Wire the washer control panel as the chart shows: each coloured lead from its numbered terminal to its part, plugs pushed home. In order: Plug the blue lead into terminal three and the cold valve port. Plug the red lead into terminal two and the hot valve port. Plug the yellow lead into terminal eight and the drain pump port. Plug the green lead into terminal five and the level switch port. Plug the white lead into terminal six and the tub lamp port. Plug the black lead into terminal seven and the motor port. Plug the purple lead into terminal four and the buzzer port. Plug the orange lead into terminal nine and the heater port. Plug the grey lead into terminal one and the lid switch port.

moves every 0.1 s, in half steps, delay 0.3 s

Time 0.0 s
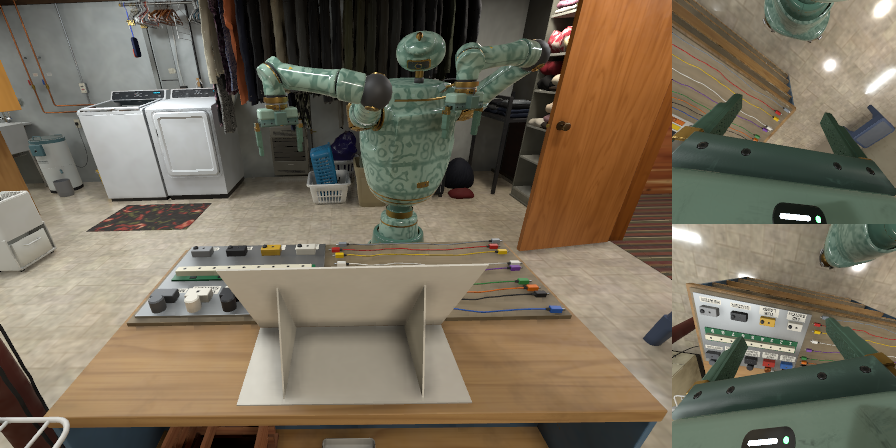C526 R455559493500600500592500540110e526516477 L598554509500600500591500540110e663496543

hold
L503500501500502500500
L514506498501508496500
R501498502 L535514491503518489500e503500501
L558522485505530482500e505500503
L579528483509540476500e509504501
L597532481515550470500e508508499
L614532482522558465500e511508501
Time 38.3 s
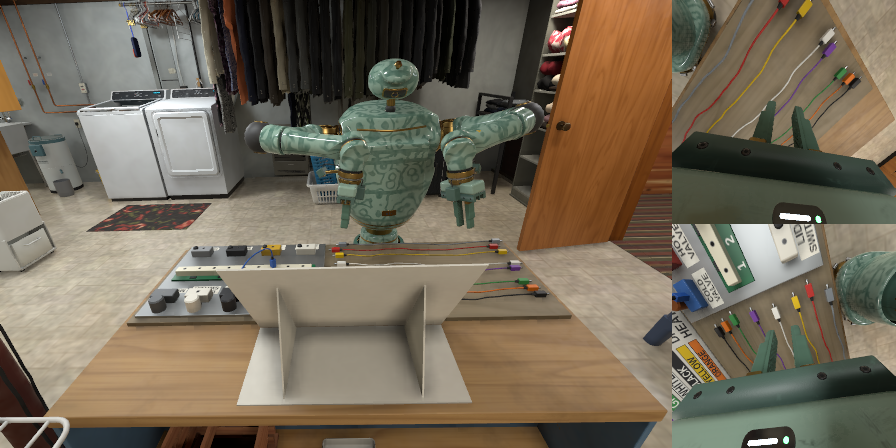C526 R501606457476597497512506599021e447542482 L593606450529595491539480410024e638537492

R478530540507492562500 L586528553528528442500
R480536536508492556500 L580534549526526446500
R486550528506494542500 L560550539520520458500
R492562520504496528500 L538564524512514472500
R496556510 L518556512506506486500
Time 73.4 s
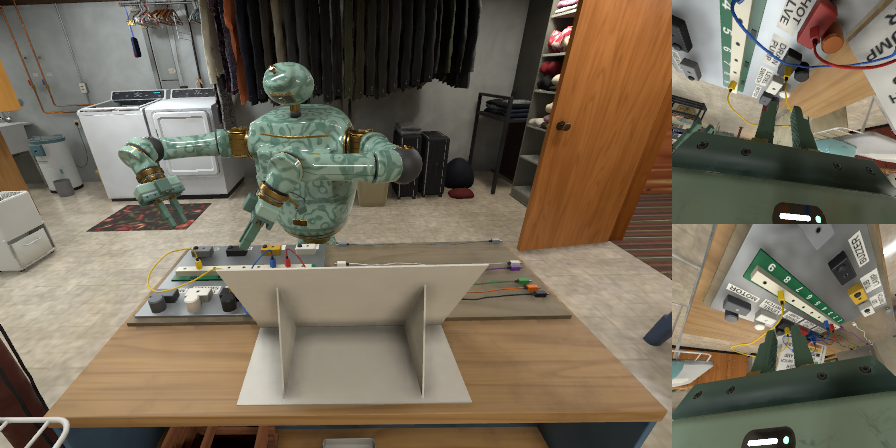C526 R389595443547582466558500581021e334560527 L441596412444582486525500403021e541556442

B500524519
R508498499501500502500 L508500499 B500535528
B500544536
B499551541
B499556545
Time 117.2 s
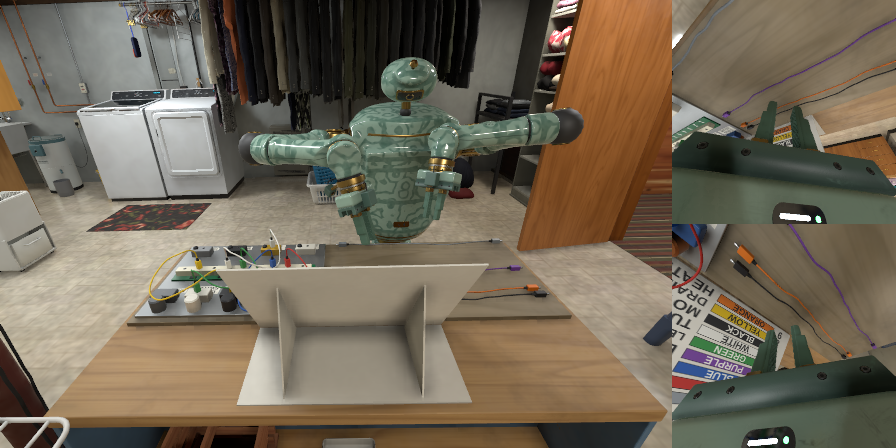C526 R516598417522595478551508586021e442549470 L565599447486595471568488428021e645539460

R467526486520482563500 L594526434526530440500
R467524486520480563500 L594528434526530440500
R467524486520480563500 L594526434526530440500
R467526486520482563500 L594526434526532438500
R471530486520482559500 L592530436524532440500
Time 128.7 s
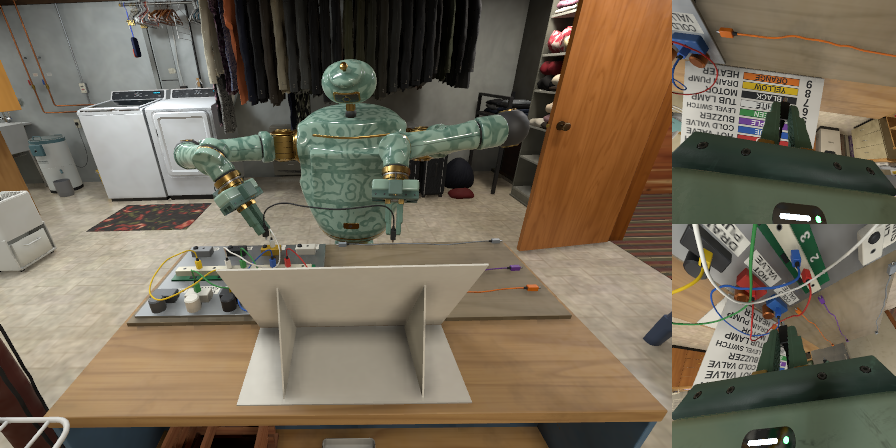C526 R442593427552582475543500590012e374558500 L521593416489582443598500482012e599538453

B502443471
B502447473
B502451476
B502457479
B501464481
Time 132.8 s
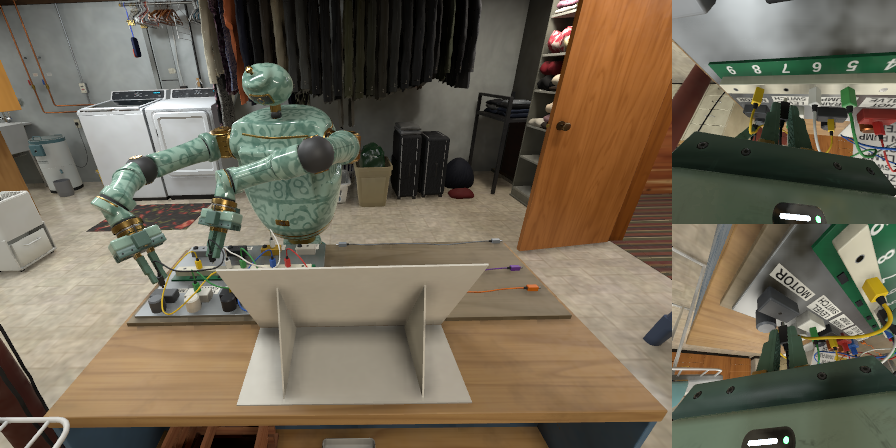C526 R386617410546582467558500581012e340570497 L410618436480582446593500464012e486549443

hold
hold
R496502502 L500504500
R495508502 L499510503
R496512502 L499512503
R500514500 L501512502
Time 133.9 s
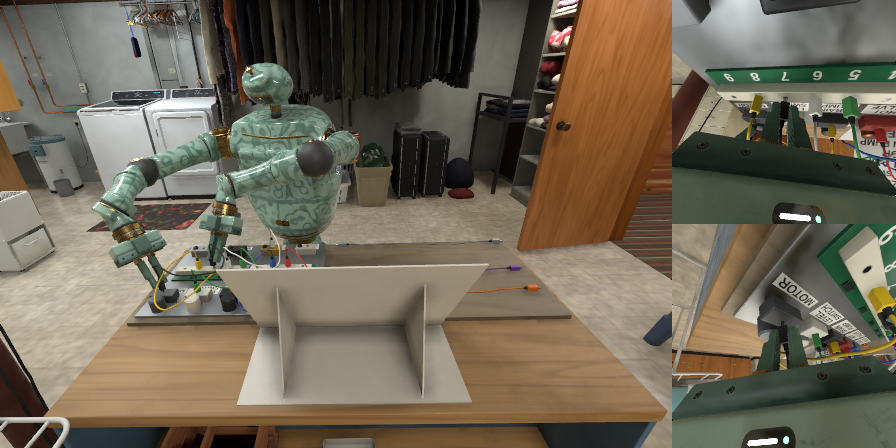C526 R385621410546582467558500581012e340572497 L409621437480582446593500464012e485551443

R500522500 L500522500
hold
hold
hold
hold
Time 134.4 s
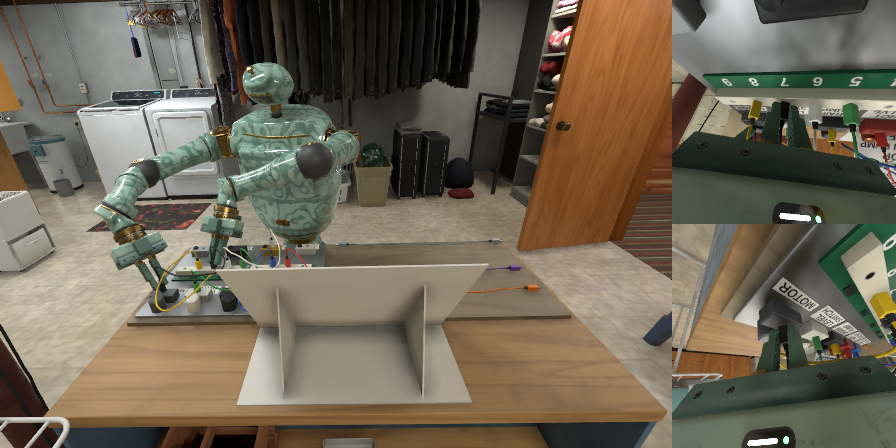C526 R385623410547581466558500581012e340574498 L409623437479581445594500465012e485553443

hold
R500504500 L500504500
R500498500 L500498500
R501496502
hold
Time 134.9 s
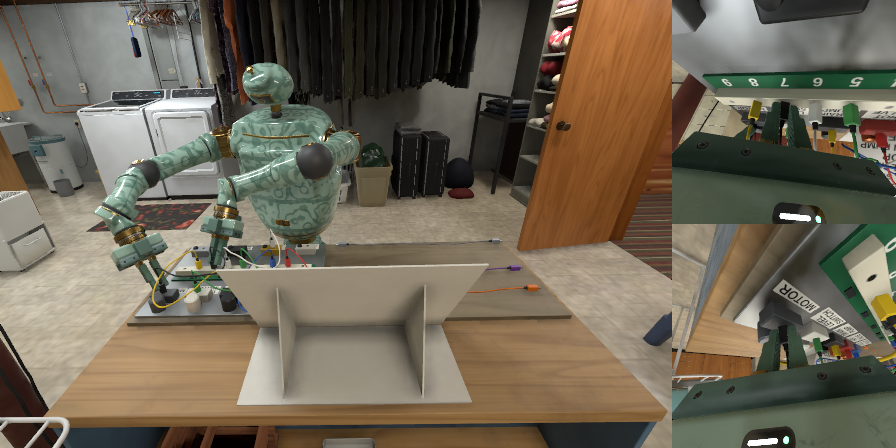C526 R385623410547582466558500581012e340573498 L409623437480581446593500465012e485553443

L501496502
hold
hold
hold
R501498502500500500510 L501498502498500501510
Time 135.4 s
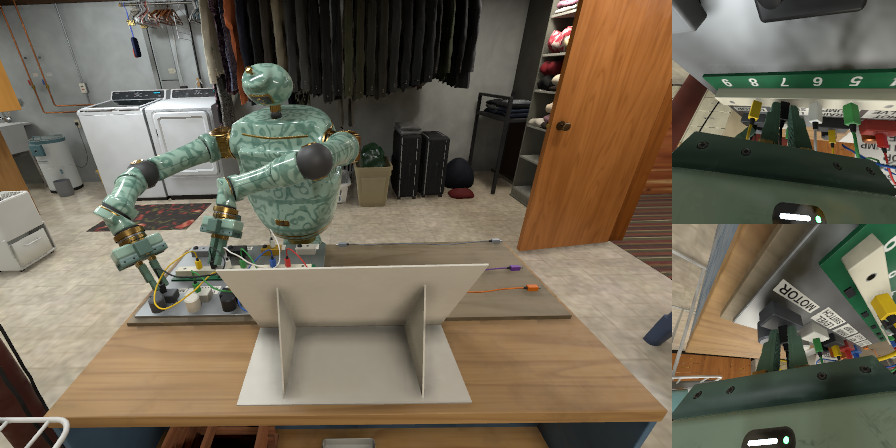C526 R385623410546582467558500581012e340573498 L409623437480582447593500464012e485553443

R500498500500500500509 L501498502498500501509
L501500502
hold
R495494504 L502494505
R490480511 L506480515
R479462518 L509462525
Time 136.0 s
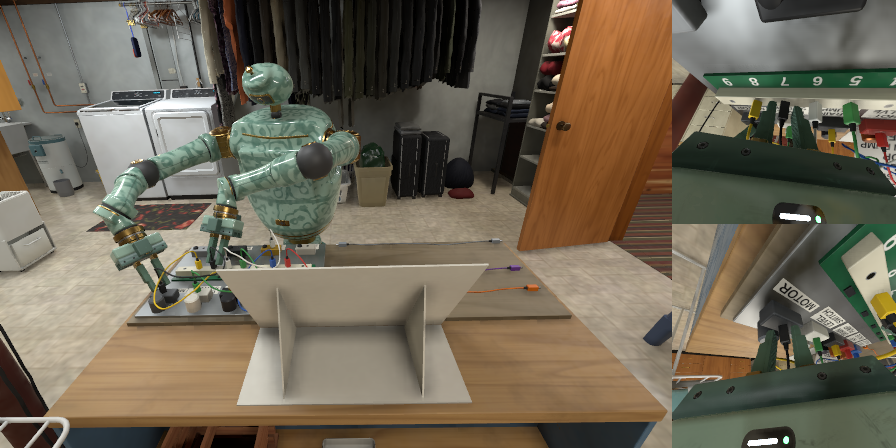C526 R385623410546582467558500581021e340573497 L409623437480582446593500464022e485553443

R470444522 L511444535
R469426523 L514426537
R474410520e478450519 L514410531
R485412515 L508412523
R491430510 L504430514
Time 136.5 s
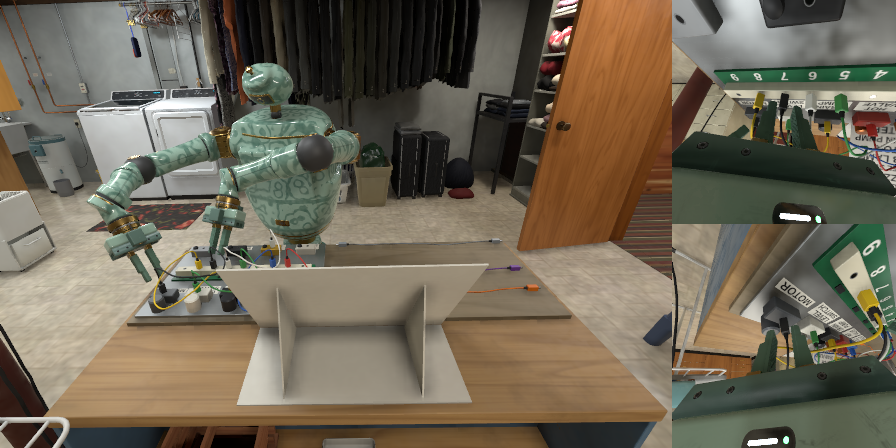C526 R380615413546582467559500581021e336569501 L411615441479582446593500464021e486546444

R495458504 L503456507
R498480501
L500494500
hold
hold
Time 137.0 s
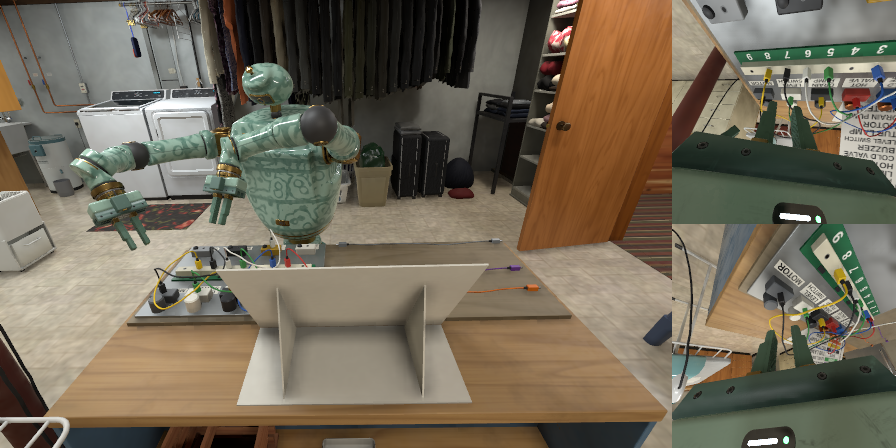C526 R376596417546582466559500581021e332559504 L413596447480582446593500465021e489531448

L501500502
hold
B499504503
B498512509
B497521515
B495529520
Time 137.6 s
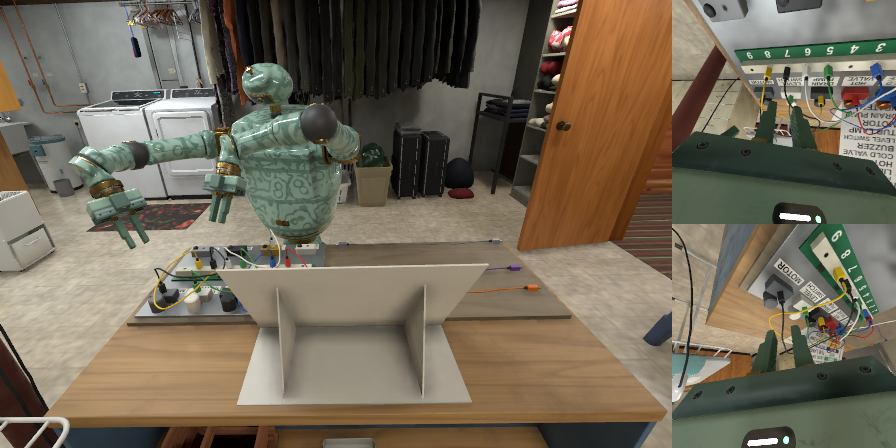C526 R376595417547582467558500581021e333559503 L413595447480582446594500465021e490531448

B493537525
B492544530
B491549534
B489554537
B489557539
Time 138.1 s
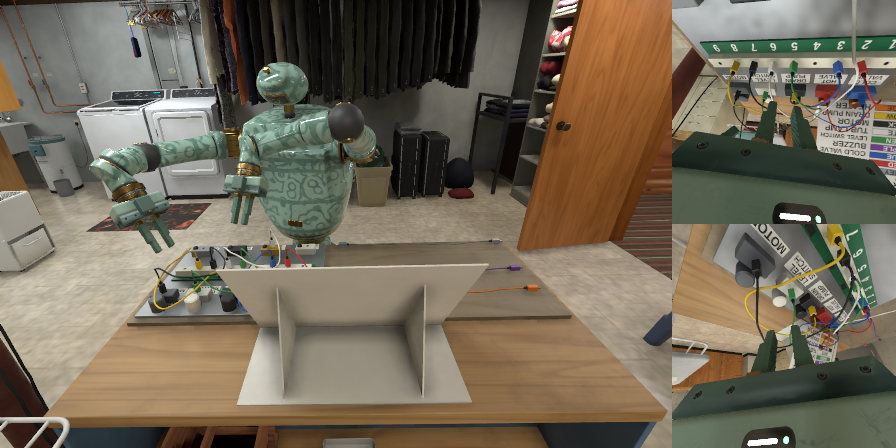C526 R402595409549582470552500585021e356559491 L437595442484582445596499472021e517531449

B489558541
B488559541
B488559541
B489557540
B490553537
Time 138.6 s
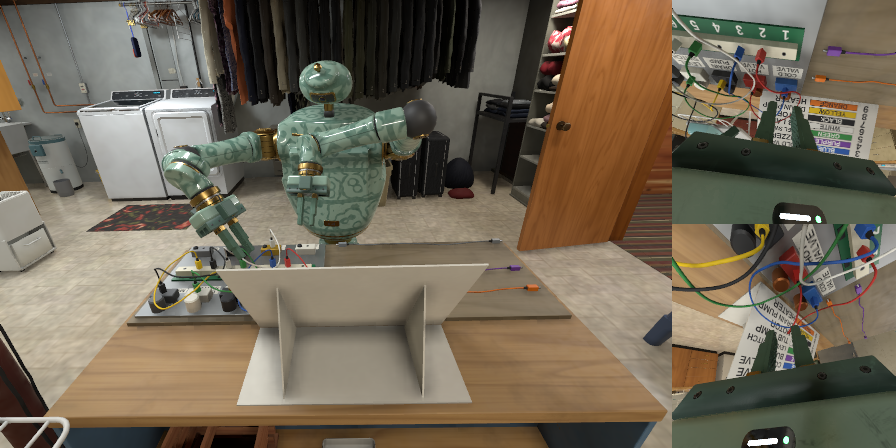C526 R457595400553582478539500592021e400559474 L487596437492582443599500486021e565531457

B491549534
B492544530
B493537525
B495529519
B497520514
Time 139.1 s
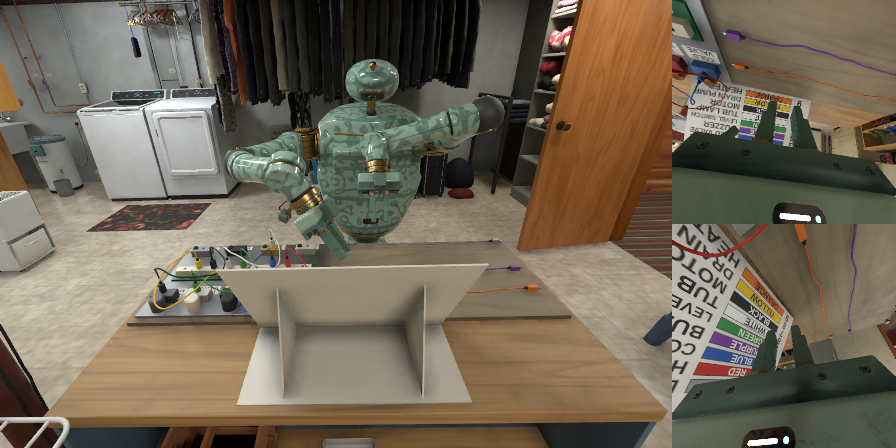C526 R506595399555582485526500596021e434559466 L530596440500582442600500499021e600531467

B498511508
hold
hold
hold
hold
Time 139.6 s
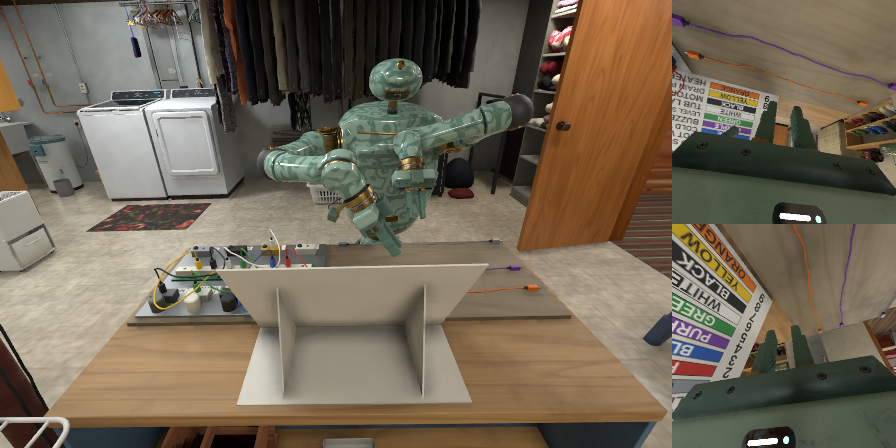C526 R531595401556582489520500598021e455559463 L552596444503582443600500506021e620531476

hold
hold
R492502508500500508500 L512502500506506494500
R486506516502498518500 L528506498514514486500
R478512526504496532500 L550512498524526476500
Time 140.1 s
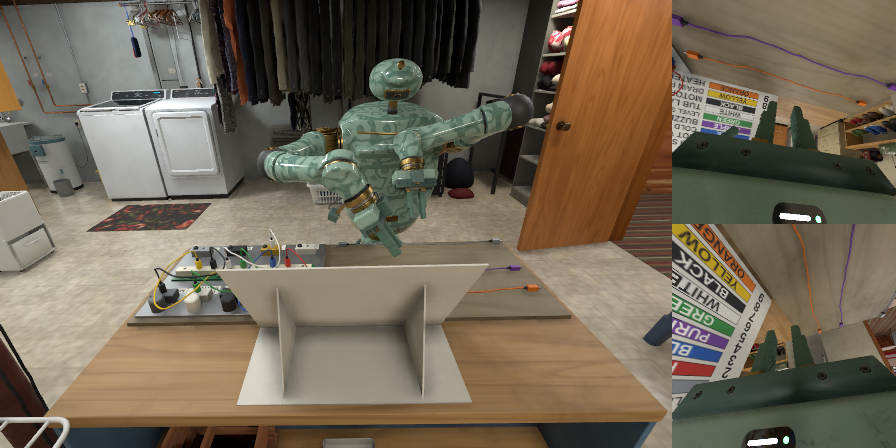C526 R531595401556582489520500598021e455559463 L552595444504582443600500506021e621531476

R470518534504496542500 L568518496534534468500
R462520538504496550500 L578520494540538464500
R458520540506494554503 L580520494542542460503
R456522542506494556500 L582520494542544458500
R456522544504494556500 L586522494542544458500
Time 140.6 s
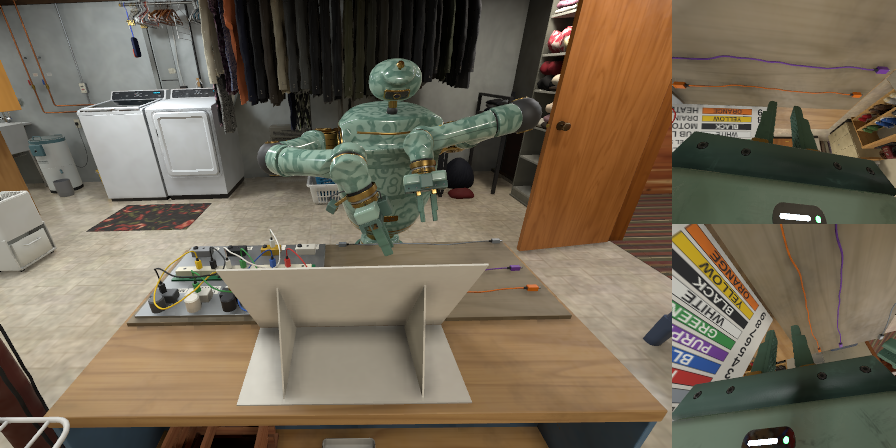C526 R526598406537592492518502598021e456554463 L563598443509590457598483486021e628534476

R456522544506494556500 L586522494544544458500e504524494
R456522544506494556500 L586522494544544456500
R458522544506494556500 L586522494542542456500
R458522544506494556500 L584520494542542458500
R458520542506496556500 L584522494542542458500
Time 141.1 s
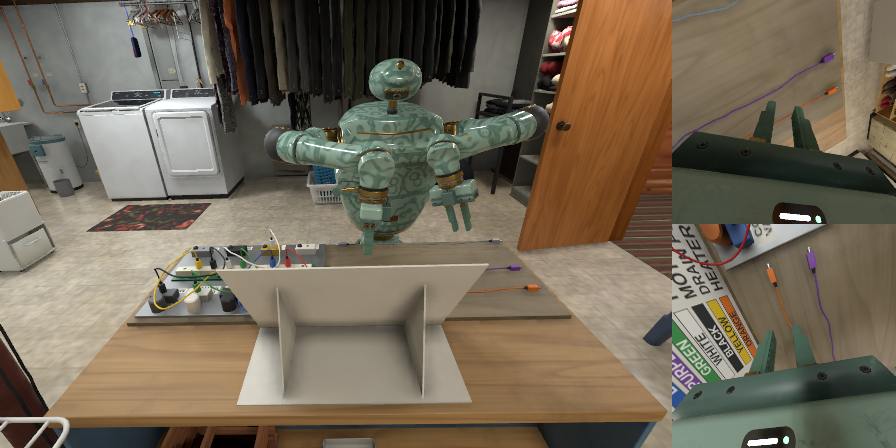C526 R513605419482598497510505599024e465543461 L588605441537592489567466434024e633541476

R458520542506496554500 L582522494540542458500
R458524542506494554500 L580524494540542458500
R462532540504494552500 L578530494538540460500e498528494
R470548532504496540500 L562548494528532470500e500540494
R480562522504498526500 L542562496518522480500e502554494
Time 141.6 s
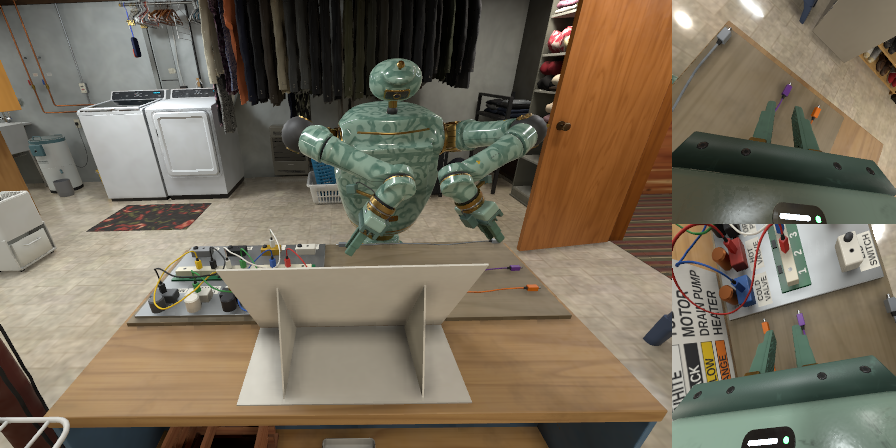C526 R502610429440580500503503600024e476539460 L609611439565576502527479406024e632545474

R490556512502500514500 L520556498510512488500e498554494
R498542504500500504500 L506540500
R500522502 L500518500
L498506502
R500500502
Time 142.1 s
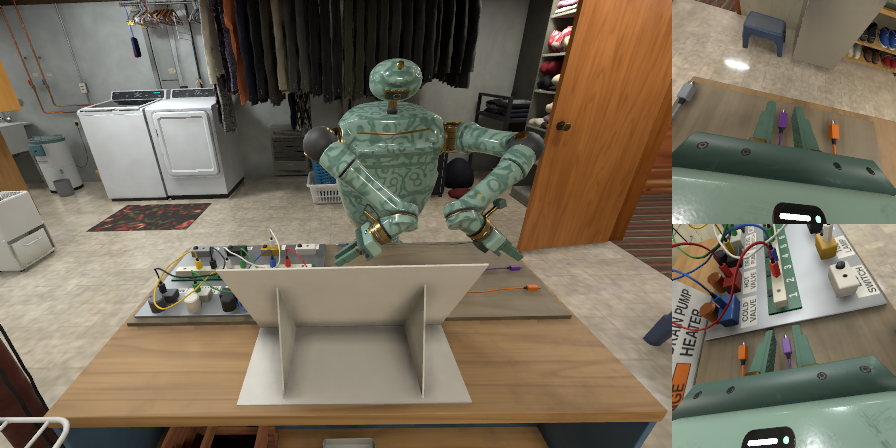C526 R495625436418557500499500600024e489548457 L623625438582557500499501400024e632558473

hold
hold
hold
R502502500 L500502498
R502506496502500500500 L500506496498498500500
R504514496 L500514496
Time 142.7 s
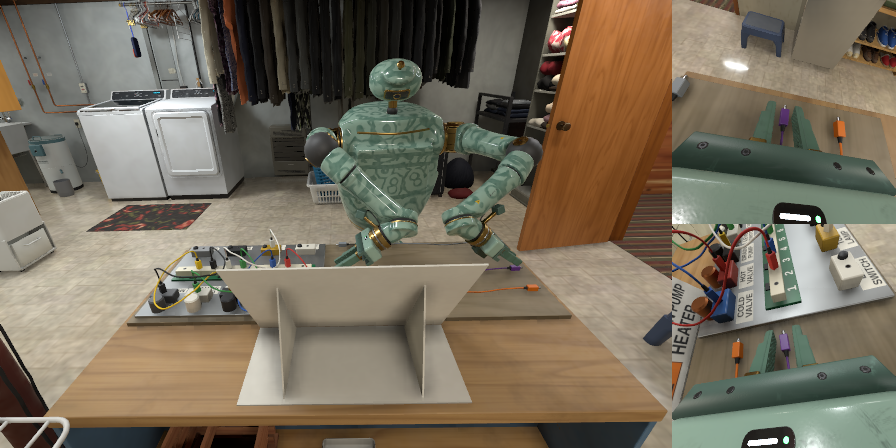C526 R495627436418557499499500600024e489549457 L623627438582557499499500400024e632559473

R502522498502500498500 L500520496500498500500
R502522500 L500520498
R500518500 L498518500
hold
R500502502 L500502500
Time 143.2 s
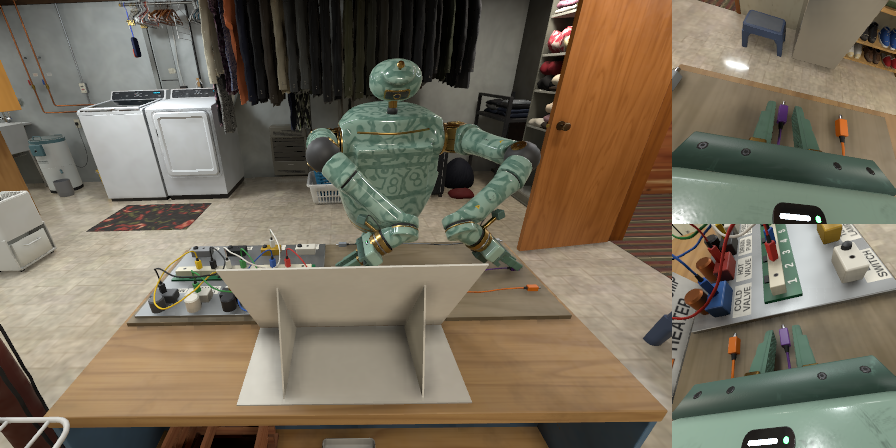C526 R496631435418558500499498600024e490552456 L623631437582557500500500400024e631562472

hold
R500502502500500500497 L500500502500500500497
L500502502
hold
hold
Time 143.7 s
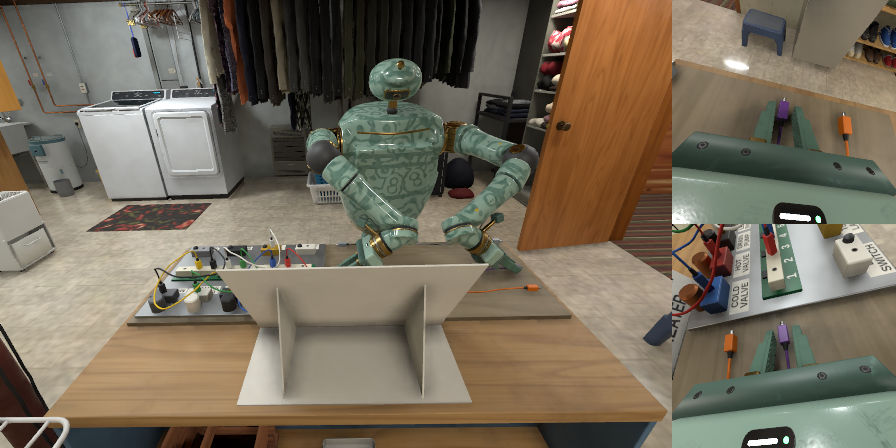C526 R496632435418558500499498600024e490554456 L623633437582557500500500400023e630564472

R500502500500500500479 L500502500500500500479
hold
hold
hold
hold
hold
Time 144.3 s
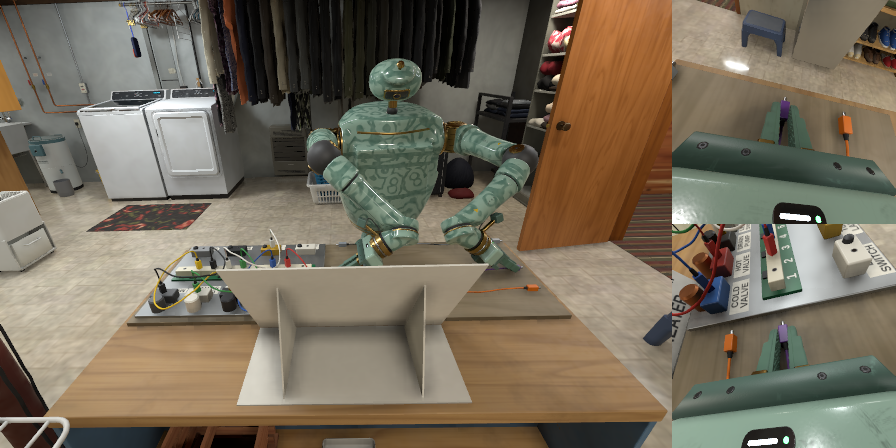C526 R496632435418557500499498600012e491554456 L623633437582557500500500400012e630564472

R500488500 L500488502
R502474502 L496474502498500502500
R504454504500500492500 L488454504492494506500
R504444506500498480500 L478444508486484514500
R502448506502498466500 L466446510474472526500
R504456506504498456500 L458454514466464534500
R506460506504498450500 L454460516460460538500e534462518
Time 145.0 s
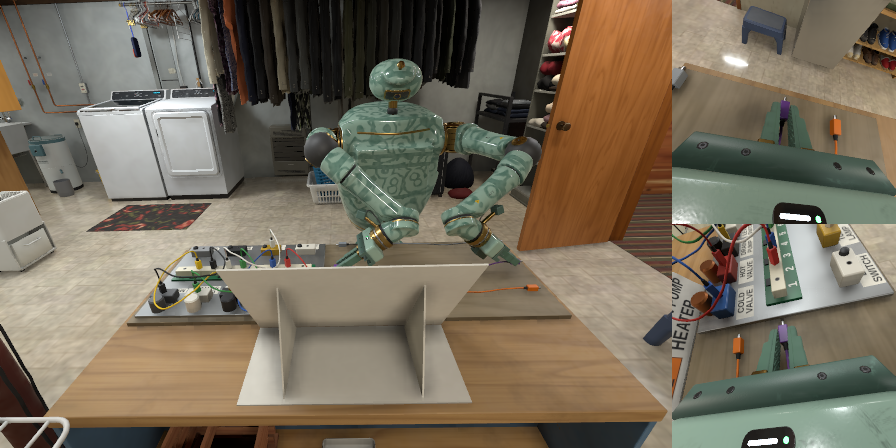C526 R497624436423564499498499600012e485546457 L621624437579562501505494400012e631556473

R506460506504498446500 L450462516458458542500
R504462508504498446500 L450460516458456544500
R504464508504498448500 L450462516460458542500
R506464506504498448500 L452464516458458542500
R506464506504498446500 L452462516458458542500
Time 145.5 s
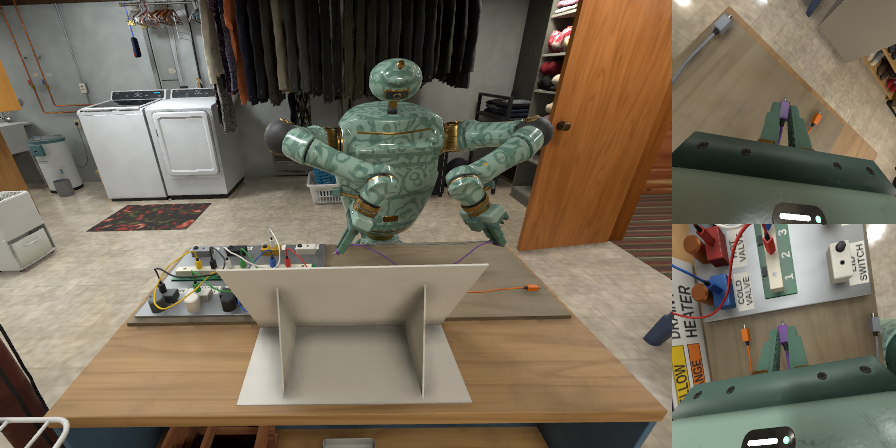C526 R498612437461592500495497600012e457541465 L608613441551586497548468418012e640544478

R506464508504498444500 L450462516458458542500
R504462508504498444500 L448462516458456544500
R506464508504498446500 L450462516458458544500e530492524
R508464508504496446500 L454464516458460542500
R506464508504496448500 L454464514460460540500
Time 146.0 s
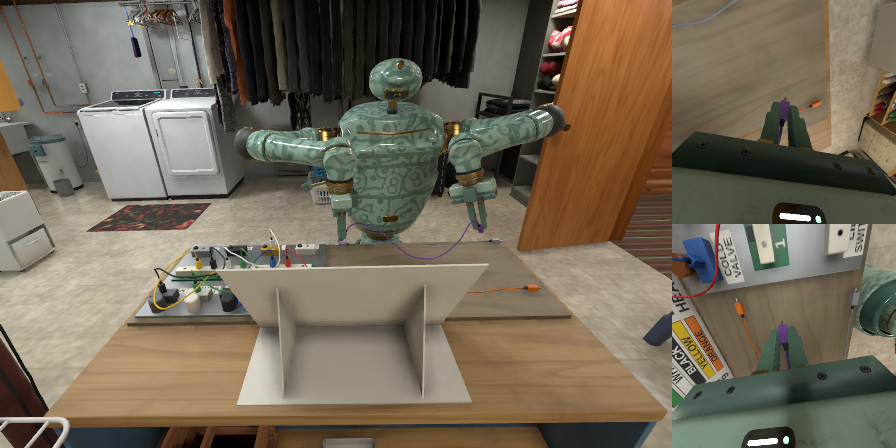C526 R500603439507600503492498600012e438547475 L595604445523594476584468455012e648539484

R504468506502498452500 L456466514464462536500
R502476504502500464500 L468476510472472528500
R502486502502500478500 L482486506482484518500
R504494502
R502498502500500498500 L498498502
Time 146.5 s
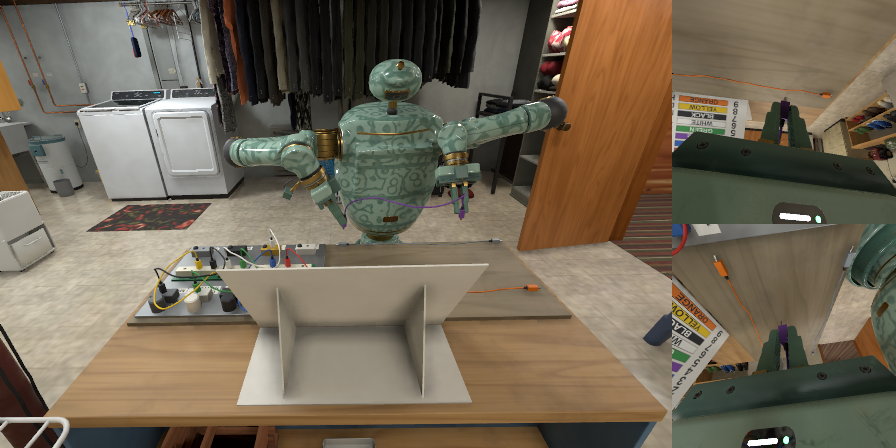C526 R501593441554584506489500599012e423556489 L582593449503584445600496500012e652534488

L500500502500500500500
hold
hold
hold
hold
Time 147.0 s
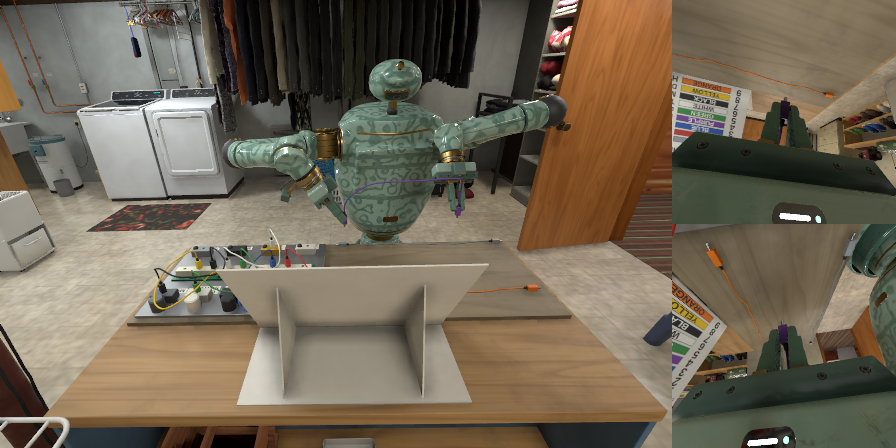C526 R502593441557582507488500599012e423557490 L581593449502582442600500503012e651534488

hold
hold
hold
hold
hold
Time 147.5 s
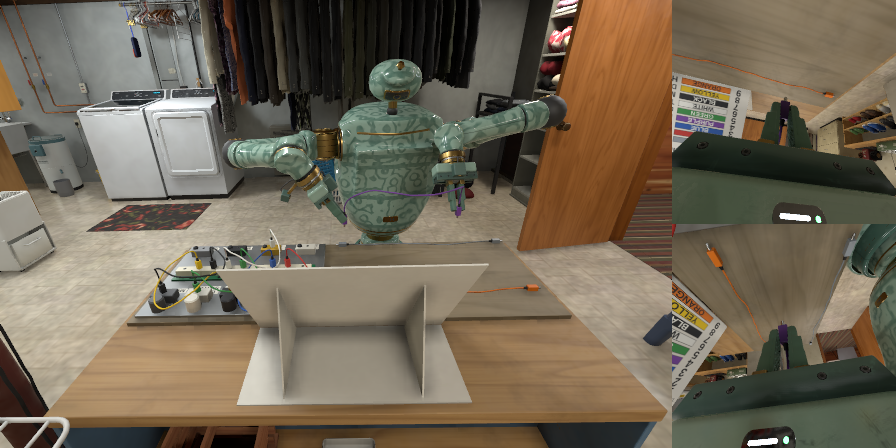C526 R502593441557582507488500599012e423557490 L581593449502582443600500503012e652534488

B501497497
B502488488
L496498500 B503475476
B505464464
B506455455
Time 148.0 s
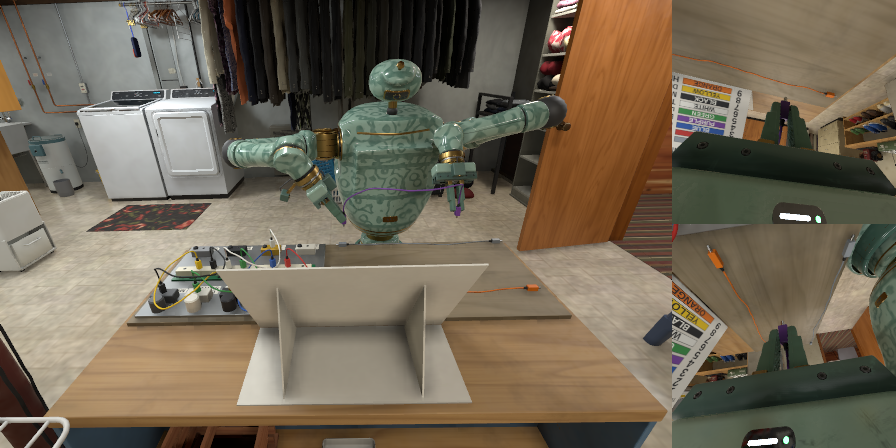C526 R500593441557582506489500599012e422557490 L580593448501582442600500502012e651534488

B507447449
B507443445
B507442443
B507444445
B507449450
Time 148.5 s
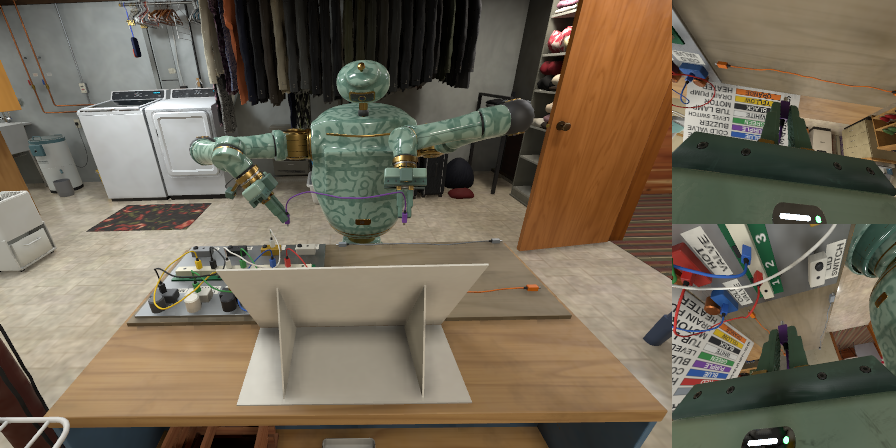C526 R457593445557582497505500600012e391557504 L537593439492582443599500486012e618534469

B506455456
B505465466
B503476477
B502489489
hold
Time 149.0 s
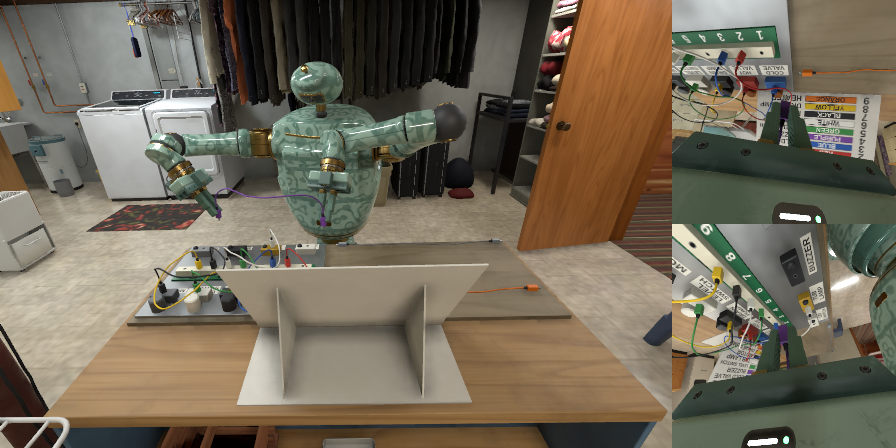C526 R405593460556582486525500597012e349557534 L482593439481582446594499466012e562533450

hold
hold
hold
hold
hold
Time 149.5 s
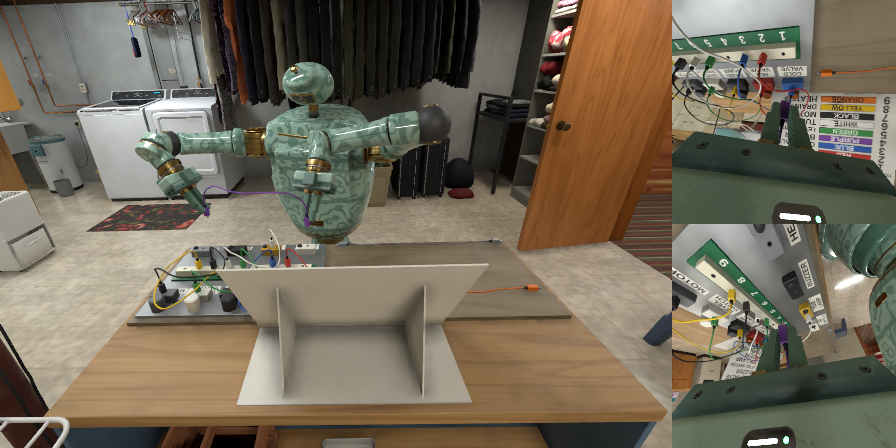C526 R401593461555582485527500596012e346557537 L477593439480582446593500464012e557534449

hold
hold
hold
R510502503 L482502499
R521506504 L460506497
R533512508 L429512494
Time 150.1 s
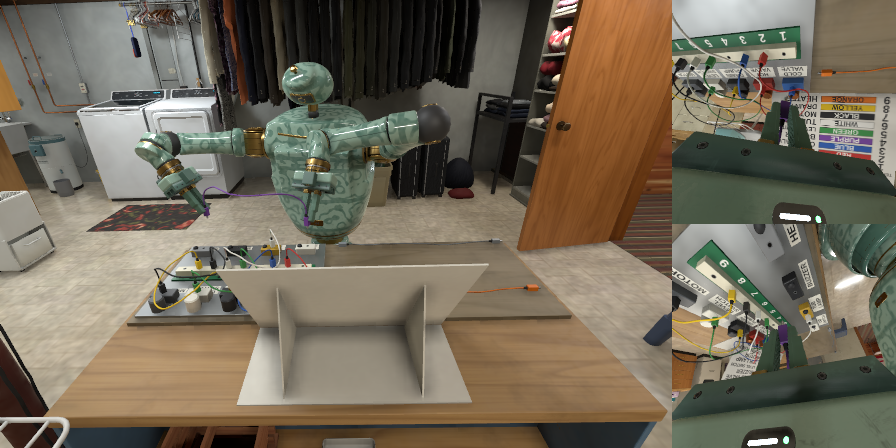C526 R401593461555582485527500596012e346557537 L477593439480582446593500464012e557534449

R548516511 L402518492
R553520513 L389522491
R553524513 L389524493
R545538510 L410538495
R533552506 L436554496
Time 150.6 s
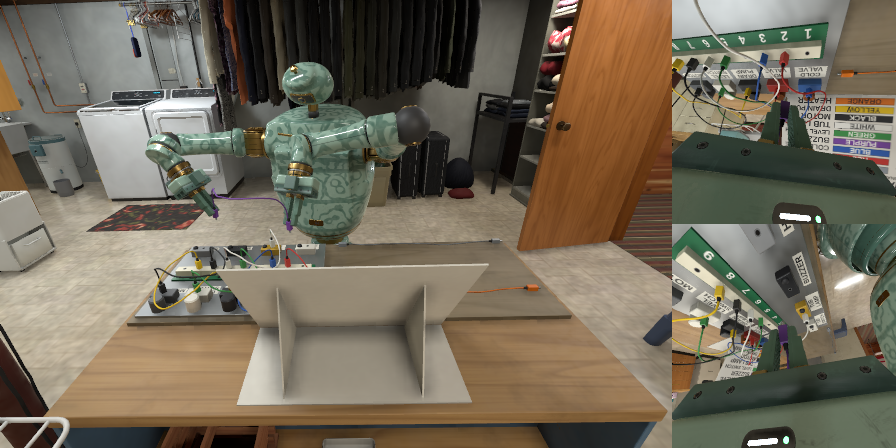C526 R410596463555582485527500596012e347558534 L459596437481582446594499465012e535535446

R517566504 L466566496
R505570502 L489570500501500502500
R501554502 L501554502
R501532502 L503532501
R501514502 L501516502
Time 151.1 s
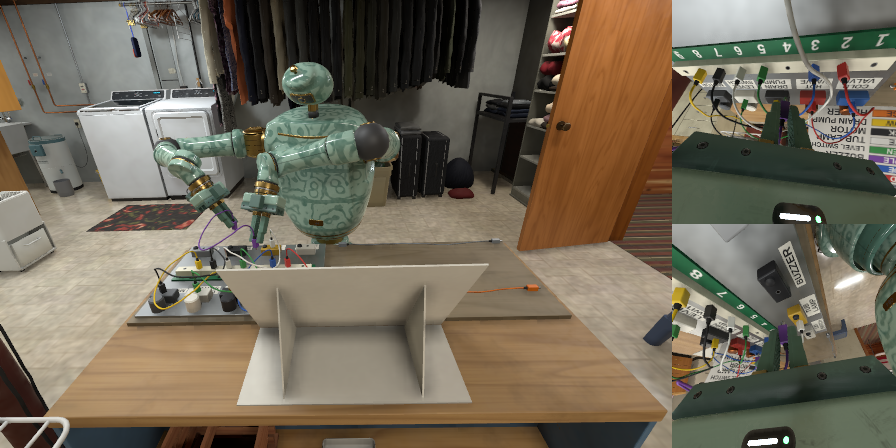C526 R418610465555582485527500596012e347564532 L441611436480582446594499465012e519546445

R500504500
hold
hold
hold
hold
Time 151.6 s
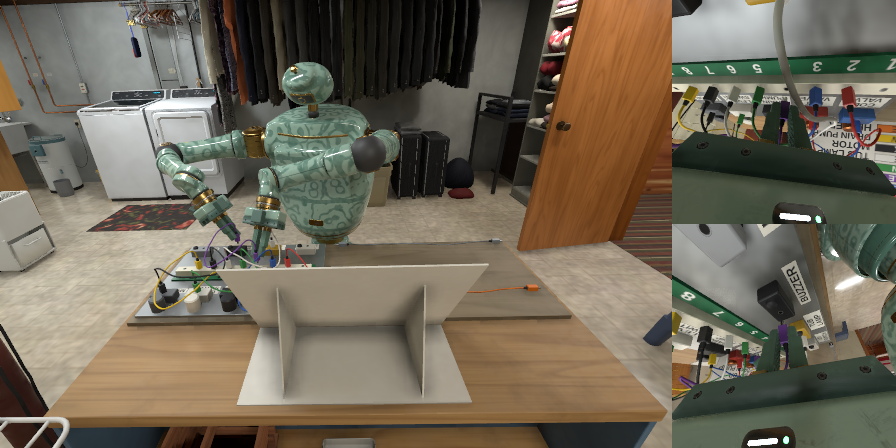C526 R418617465555582485527500596012e347566532 L441617436480582446594500465012e518550445

hold
R499500503
hold
hold
R500498500
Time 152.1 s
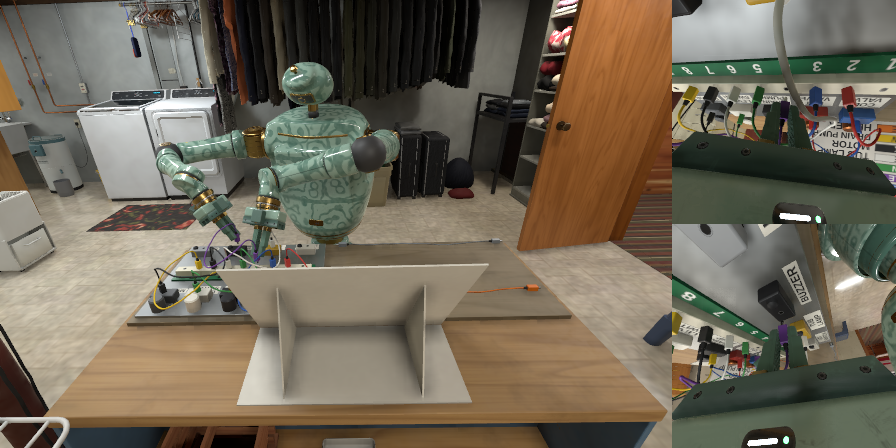C526 R418617465555582485527500596012e347566532 L441617436480582447594500465012e519549445

hold
L500500500
R499504503 L501504502
R499508503e499496503 L501510504
R498512501 L499512503
R500512500 L501514502
R501512502 L501514502
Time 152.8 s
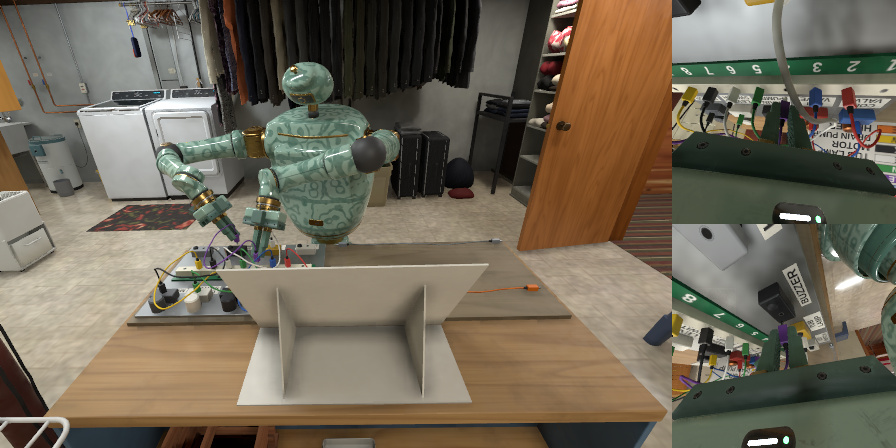C526 R418618465555582485527500596012e347567532 L441618436480582447594500465012e518550445

R501512502 L501512502
R500512500 L502514499
R500516500 L502518499
R500518500 L502520499
R500520500 L502522499
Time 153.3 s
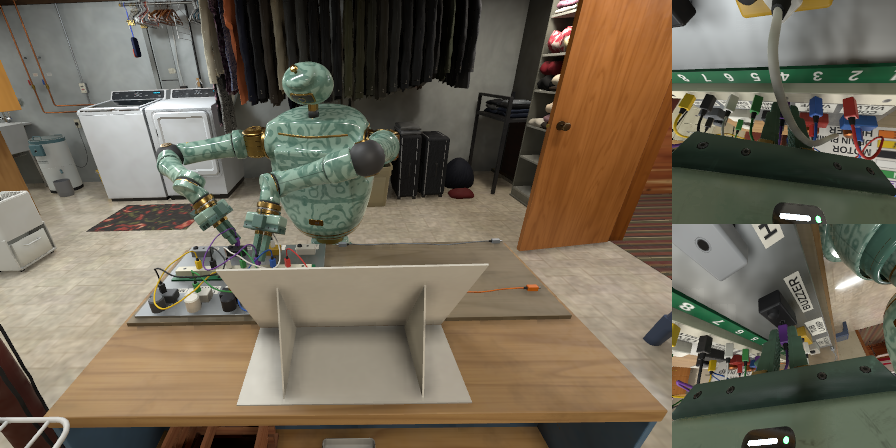C526 R418621465556582484527500596012e347567532 L441622436479582446594500465012e518553445

hold
R500512500
hold
hold
hold
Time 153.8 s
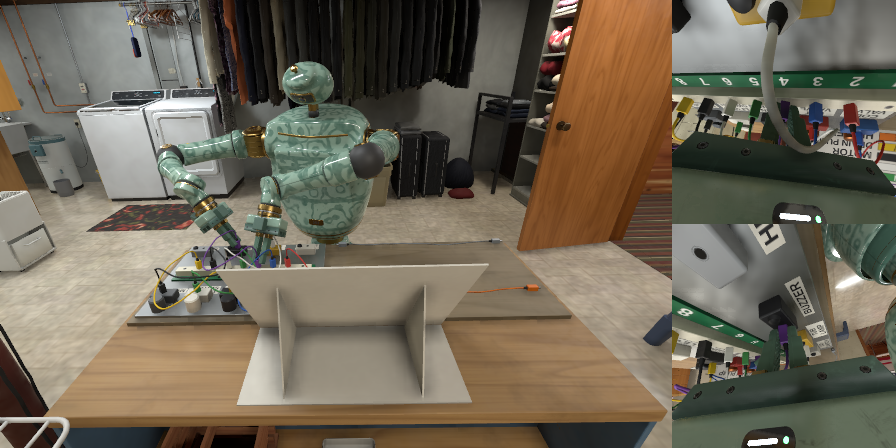C526 R418623465556581484527500596012e347568532 L441623436479581445594500465012e518554444

R500504500 L502504499
R500498500 L502498499
R500496500
hold
hold
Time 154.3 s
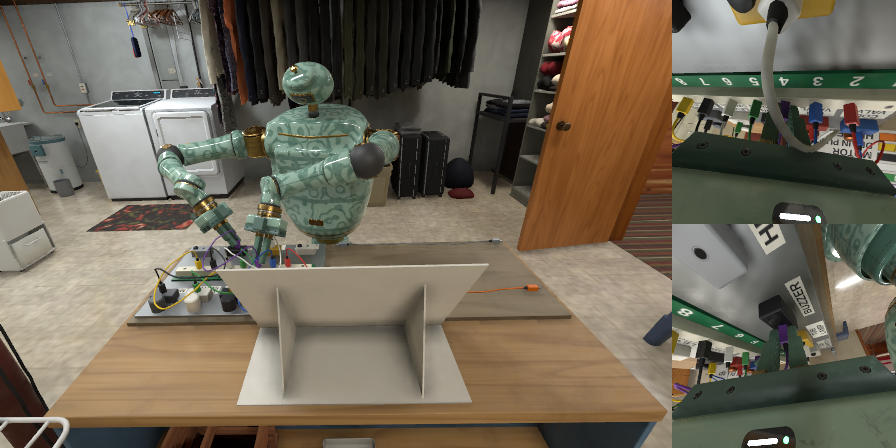C526 R418623465556582485527500596012e347568532 L441623436479582446593500465012e518554444

hold
R500496500500500500510 L503498501499500498510
R500496500500500500509 L503498501499500498509
R501498502
L500500500
R495494504 L501494504
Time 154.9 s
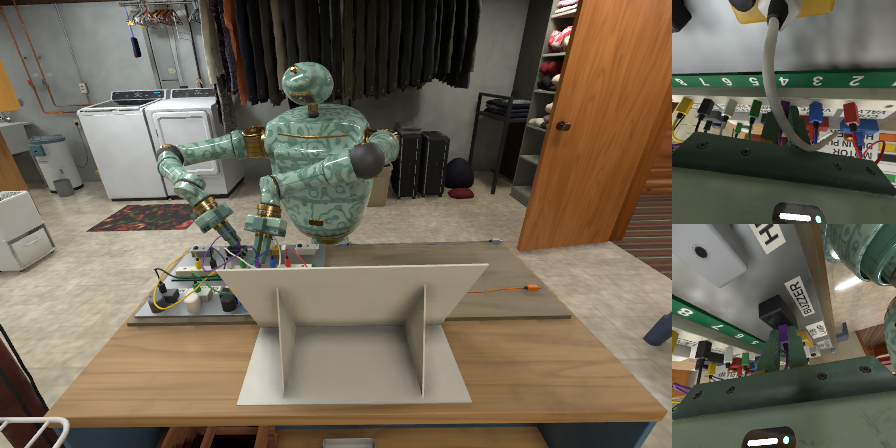C526 R418622465555582485527500596022e347568532 L441623436480582447593500464022e518553445

R487482505 L504480516
R475464508 L509462527
R466444512 L512444536
R464426512 L514426535
R471410509 L512410530
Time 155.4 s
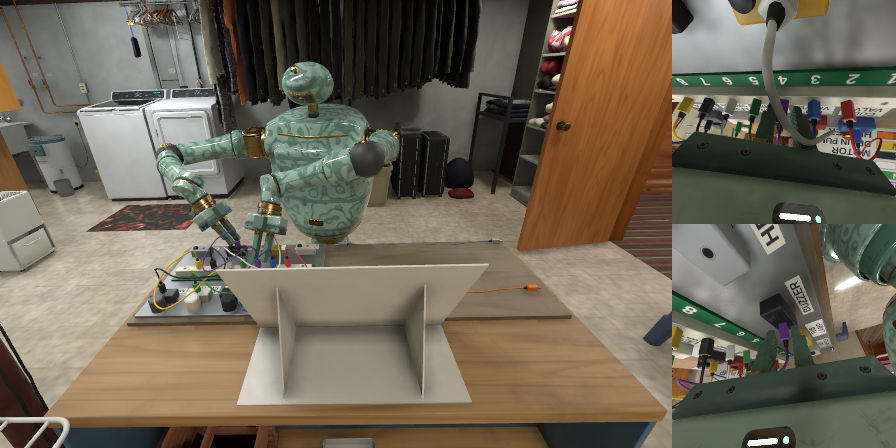C526 R416619466555582485527500596021e347566535 L442620438480582446593500464021e518550445

R479412506 L509412522
R487430505 L506430515
R494456502 L503456507
R498480501 L501480502
hold
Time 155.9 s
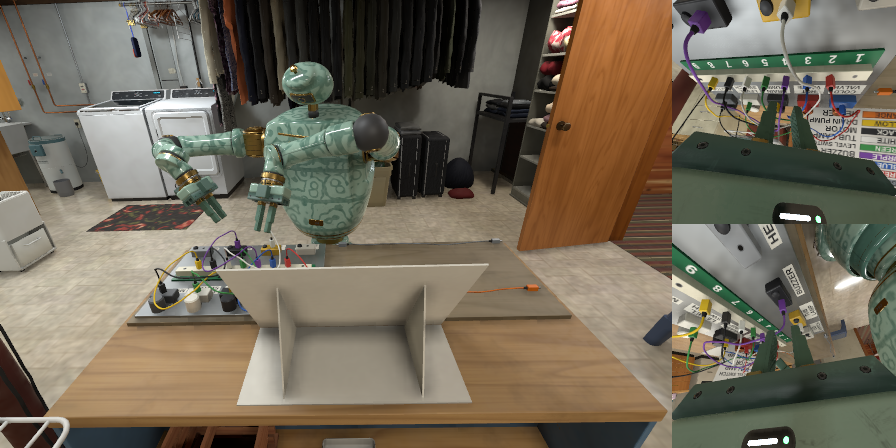C526 R408600468555582484527500596021e345560540 L444601446480582446593500464021e520536448

hold
hold
B500503502
B500511510
R504500499 B500524520
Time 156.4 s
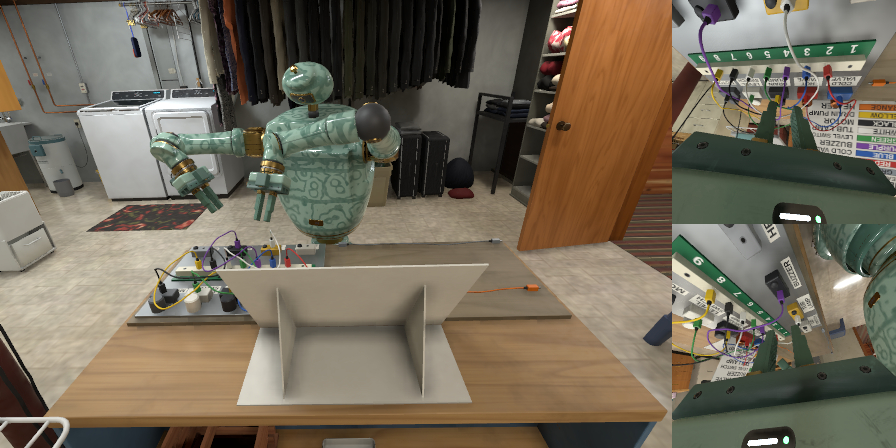C526 R407594468555582485527500596021e345558540 L445595446480582447594500465021e521532449

B500536529
B499546538
B498553544
B498558548
B498561551
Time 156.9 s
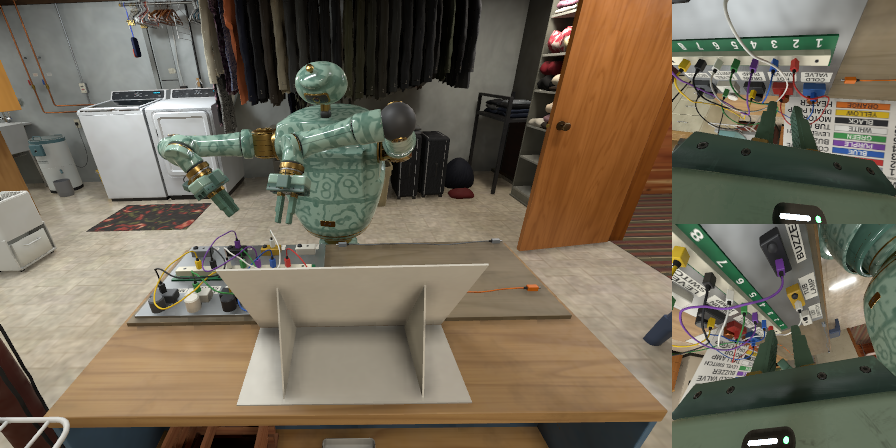C526 R426595459556582489520500598021e356559529 L465595440484582445596499472021e537532448

L502500502 B498560550
B498557547
B498551541
B499542534
B500531526
